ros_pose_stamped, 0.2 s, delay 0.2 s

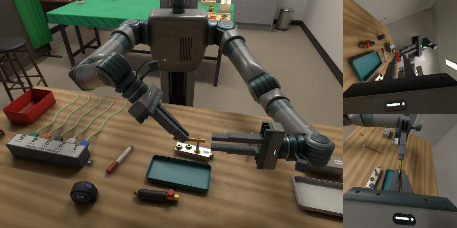R 781 30 995, 21 71 -68, 98 -13 16, 9. L 794 120 987, -11 -99 -4, -17 -2 99, 23. Camera 1223 17 1435, -77 -4 -63, -4 100 0
right_pose: {position: {x: 0.7812, y: 0.0296, z: 0.9947}, orientation: {x: -0.668, y: -0.626, z: -0.348, w: 0.203}}
right_gripper: {position: 0.0088}
left_pose: {position: {x: 0.7939, y: 0.1199, z: 0.9870}, orientation: {x: 0.714, y: -0.098, z: 0.020, w: 0.693}}
left_gripper: {position: 0.0226}

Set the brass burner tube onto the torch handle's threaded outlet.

right_pose: {position: {x: 0.7797, y: 0.0307, z: 0.9956}, orientation: {x: -0.663, y: -0.632, z: -0.345, w: 0.206}}
right_gripper: {position: 0.0061}
left_pose: {position: {x: 0.7937, y: 0.1192, z: 0.9868}, orientation: {x: 0.714, y: -0.098, z: 0.020, w: 0.693}}
